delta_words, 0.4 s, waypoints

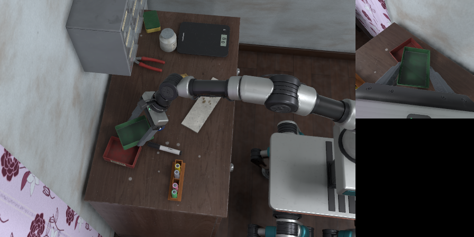R -180 1359 607, -52 83 -22, -39 0 92, 90. Camera 1425, -2 90 44, 100 2 0

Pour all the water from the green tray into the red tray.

R left 3 up 3 away 2 tipaway 4 ccw 2 close 6
